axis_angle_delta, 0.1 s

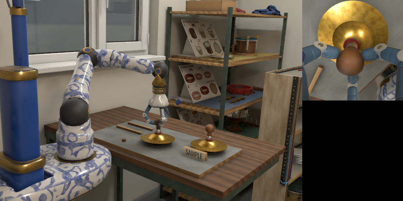R 460 -84 968, 0 0 -100, -100 0 0, 35, tips 0 -30 133, 21 12 132, -20 12 132. Base. Camera -712 -1019 1433, 75 62 -23, 65 -76 3

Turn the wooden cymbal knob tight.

position: -0.1 0.0 0.0; rotation: 0.01 0.02 -1.00 23.0; gripper: 2.1; thumb: 0.0 0.1 -0.1; index: -0.2 -0.1 -0.1; middle: 0.2 -0.1 -0.1
